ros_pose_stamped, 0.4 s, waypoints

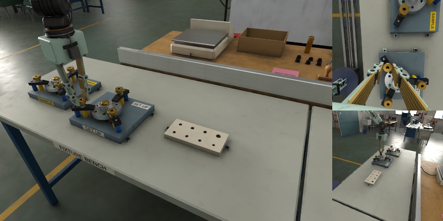R 760 477 123, 0 0 -100, 99 -14 0, 33. Base. Camera 287 -204 579, 69 43 -58, 50 -86 -5
pose: {position: {x: 0.7602, y: 0.4774, z: 0.1229}, orientation: {x: -0.756, y: -0.655, z: 0.000, w: 0.001}}
gripper: {position: 0.0326}
base: {forward: 0.0000, left: 0.0000, turn_left: 0.000}

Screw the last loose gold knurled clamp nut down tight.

pose: {position: {x: 0.7602, y: 0.4774, z: 0.1231}, orientation: {x: -0.932, y: -0.363, z: 0.000, w: 0.001}}
gripper: {position: 0.0194}
base: {forward: 0.0000, left: -0.0001, turn_left: 0.000}
